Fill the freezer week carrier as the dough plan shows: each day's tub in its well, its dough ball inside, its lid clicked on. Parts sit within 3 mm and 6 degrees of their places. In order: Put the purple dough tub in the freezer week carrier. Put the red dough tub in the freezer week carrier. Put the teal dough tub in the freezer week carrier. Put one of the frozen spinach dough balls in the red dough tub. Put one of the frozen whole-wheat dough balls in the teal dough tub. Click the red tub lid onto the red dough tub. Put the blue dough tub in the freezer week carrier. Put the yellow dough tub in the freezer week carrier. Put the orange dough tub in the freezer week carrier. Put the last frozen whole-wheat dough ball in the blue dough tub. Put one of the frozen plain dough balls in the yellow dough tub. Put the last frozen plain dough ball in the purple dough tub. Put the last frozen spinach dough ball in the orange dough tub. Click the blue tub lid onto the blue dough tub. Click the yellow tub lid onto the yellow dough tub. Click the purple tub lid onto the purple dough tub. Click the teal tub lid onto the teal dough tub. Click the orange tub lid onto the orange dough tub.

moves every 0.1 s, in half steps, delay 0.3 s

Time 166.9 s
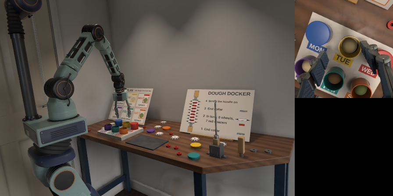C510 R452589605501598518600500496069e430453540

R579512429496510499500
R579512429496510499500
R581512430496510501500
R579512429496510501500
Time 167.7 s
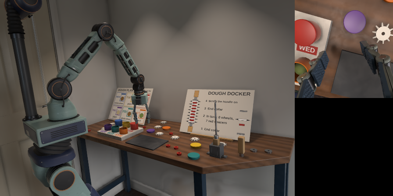C510 R487593574502599512598501481069e447456525

R579512429496510501500
R579510431496510501500
R579510429496510499500
R579512429496510499500
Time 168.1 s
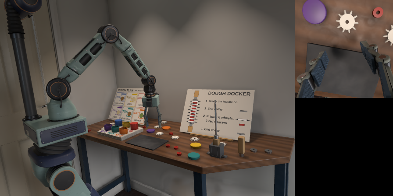C510 R505595559502600509596500474069e455460518

R579512429496510499500
R579512427496508501500
R577510431496508501500
R577512431496510499500
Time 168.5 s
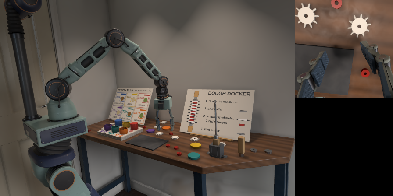C510 R522598544502600506594500467069e463466512

R579512429496510499500
R579512429496510499500
R574514434498510500500
R564516442498508502500
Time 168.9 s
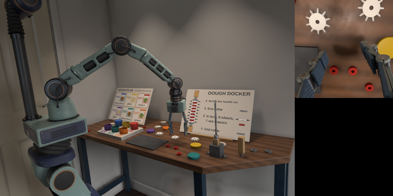C510 R539600528501600503592500460069e471476506

R548516457498506500500
R531516472498504498500
R513510487498502498500
hold
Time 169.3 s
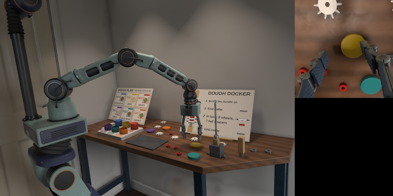C510 R556604514499600501589501454069e479493500

R502498500
hold
R500502500
R500512502
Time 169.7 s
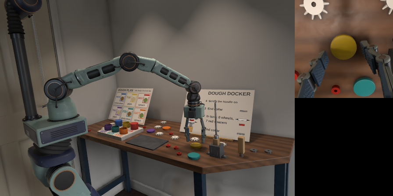C510 R557605512500600500588500453069e480496500

R500522502
R500526502
R500526502500500500479
R502518500
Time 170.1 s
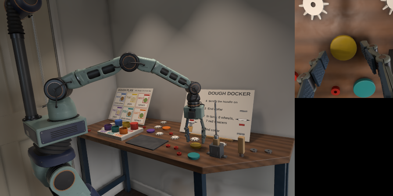C510 R557607512500600500588500453069e480496500

R502508500
hold
hold
hold
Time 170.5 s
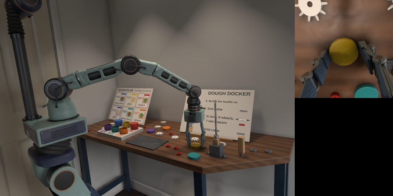C510 R558611513500600500588500453057e481500500

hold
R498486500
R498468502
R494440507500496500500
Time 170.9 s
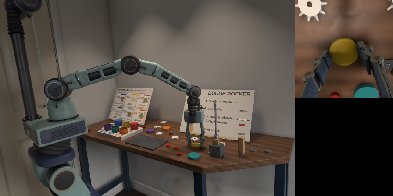C510 R557611513500600500588500453056e481500500

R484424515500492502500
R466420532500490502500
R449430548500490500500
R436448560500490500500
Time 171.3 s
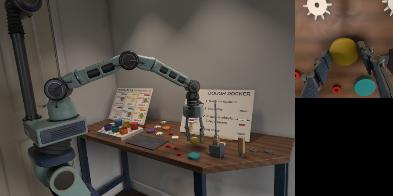C510 R556600514500600500590500456058e478490500

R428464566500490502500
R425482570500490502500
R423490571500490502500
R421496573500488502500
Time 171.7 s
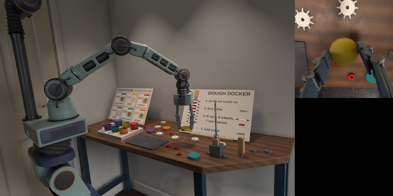C510 R544588524501600500592499462057e471477503

R423498573500488502500
R423500573500490502500
R421500573500490502500
R421500573500490502500
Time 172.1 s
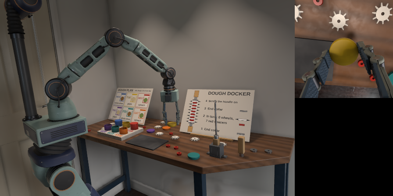C510 R527586540501600500595499470056e463466510

R423500573502490500500
R423500571502490500500
R423498573500490502500
R423500573500490502500
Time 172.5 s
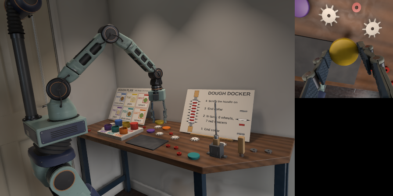C510 R508587558501600500598499478056e453459520

R423500573500488500500
R423500571502488500500
R421500571502490502500
R421500573500490502500
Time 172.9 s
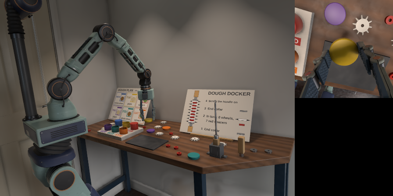C510 R491586574501600500599499486056e446456528

R420498575500490500500
R423500573500490500500
R423500571502490500500
R428504566502490500500
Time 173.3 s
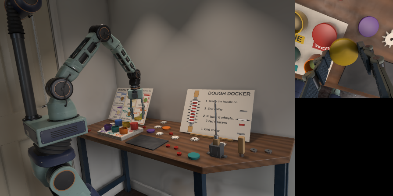C510 R475586587500600500600500493056e441456533

R433508561500490500500
R451512545500494502500
R471512529502496502500
R487508513502498500500
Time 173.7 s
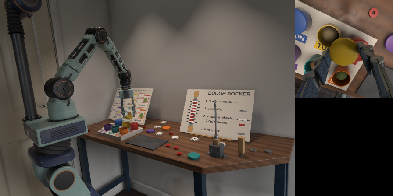C510 R459587602500600500600500501056e434457542

hold
hold
hold
R500510500
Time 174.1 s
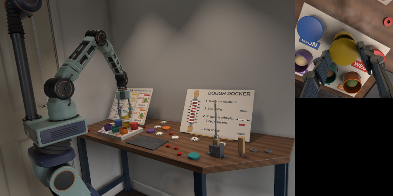C510 R453589608500600500600500503056e432459547

R500522502
R500530502
R500530500
R500524500
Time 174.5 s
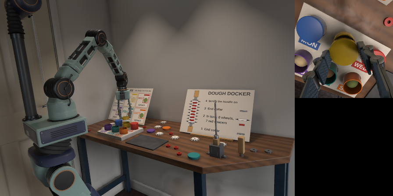C510 R453590608500600500600500503056e432459547

R500520498
R500518498
R500516500
R500516500
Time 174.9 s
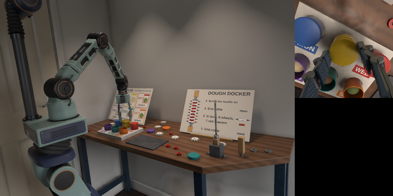C510 R453596608500600500600500503056e433463550

R500520500
R500520500
R500522500
hold
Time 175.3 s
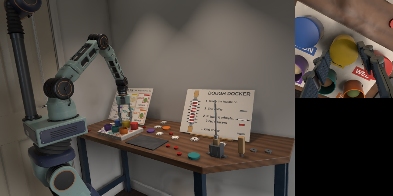C510 R453598608500600500600500503056e434464551

R500520500
R500514500
R500504500
R500494500
R500486500
R500484500
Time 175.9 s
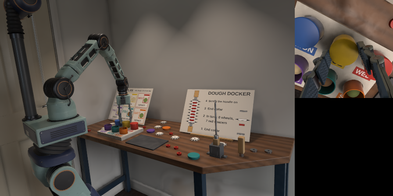C510 R453598608500600500600500503056e434464551

R500488500
hold
hold
hold
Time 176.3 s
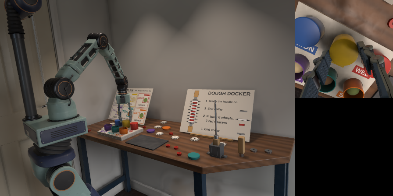C510 R453596608500600500600500503056e433463550

R500506500
R498512500
R498514500
R500510500500500500513
R500506500
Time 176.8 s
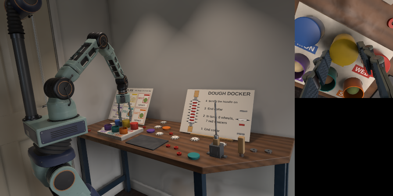C510 R453596608500600500600500503056e434463550

hold
hold
hold
hold
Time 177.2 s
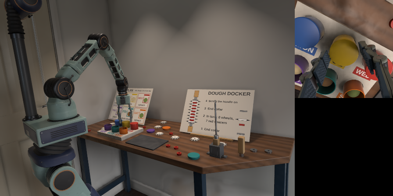C510 R453598608500600500600500503069e434464551

R500486500
R505470497
R530460486
R557460476
R579472466
